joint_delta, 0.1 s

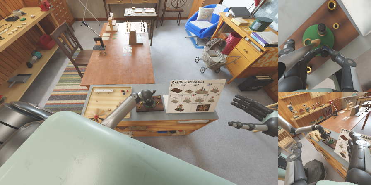R joints -29 68 32 116 -55 45 144, 426 -283 445, 25 93 -27, 94 -30 -14, 126, tips 0 -75 145, 23 74 147, 0 74 147, -23 74 147. L joints 6 6 -18 90 -32 -76 121, 524 92 63, 27 -9 -96, -34 -94 0, 15, tips 0 18 144, 23 -85 142, 0 -15 147, -23 -77 145. Torso joints 870. Base. Head 22 56. Camera 119 24 835, 52 21 -83, 38 -93 0

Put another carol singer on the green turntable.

L500500500500500500500501t500500500i500500500m500500500r500500500 B500500500 E500499
